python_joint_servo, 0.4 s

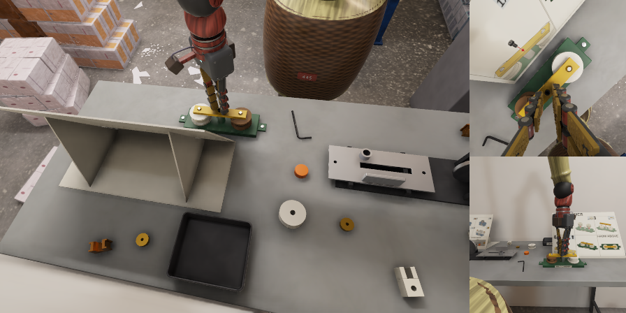R joints 24 9 36 103 0 32 -164, 470 -192 75, -1 0 -100, -64 -77 0, 16. Torso joints 243. Camera 865 0 567, -46 -20 -87, -29 96 -7
arm.servo_j([0.414, 0.157, 0.633, 1.791, 0.002, 0.564, -2.859])
arm.gripper.move(0.016)
torso.move(0.243)

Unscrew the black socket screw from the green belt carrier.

arm.servo_j([0.405, 0.165, 0.631, 1.780, -0.001, 0.572, -2.012])
